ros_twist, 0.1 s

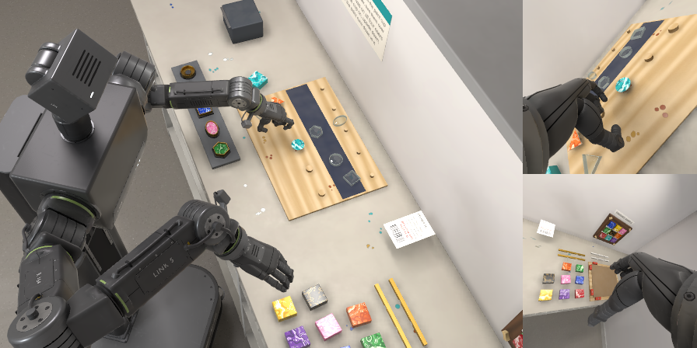R 474 -165 449, 0 0 -100, 100 0 0, 81, tips 13 -10 103, 18 89 104, 3 90 105, -11 90 102, -24 88 86. L 358 436 47, 1 -2 -100, -93 -37 0, 30, tips 13 -10 91, 13 -69 92, 6 -37 63, -8 -34 56, -18 -33 50. Base. Camera 598 -602 1531, -14 51 -85, 97 24 -2

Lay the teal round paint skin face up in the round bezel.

right_twist: {linear: {x: 0.000, y: 0.000, z: 0.000}, angular: {x: 0.00, y: 0.00, z: 0.00}}
right_gripper: {position: 0.081}
right_thumb: {thumb_x: 0.000, thumb_y: 0.000, thumb_z: 0.000}
right_index: {index_x: 0.000, index_y: 0.000, index_z: 0.000}
right_middle: {middle_x: 0.000, middle_y: 0.000, middle_z: 0.000}
right_ring: {ring_x: 0.000, ring_y: 0.000, ring_z: 0.000}
right_little: {little_x: 0.000, little_y: 0.000, little_z: 0.000}
left_twist: {linear: {x: 0.171, y: -0.032, z: -0.028}, angular: {x: 0.05, y: 0.02, z: -0.11}}
left_gripper: {position: 0.031}
left_thumb: {thumb_x: 0.000, thumb_y: 0.000, thumb_z: 0.000}
left_index: {index_x: 0.000, index_y: 0.000, index_z: 0.000}
left_middle: {middle_x: 0.000, middle_y: 0.000, middle_z: 0.000}
left_ring: {ring_x: 0.000, ring_y: 0.000, ring_z: 0.000}
left_little: {little_x: 0.000, little_y: 0.000, little_z: 0.000}
cmd_vel: {linear: {x: 0.000, y: 0.000}, angular: {z: 0.00}}
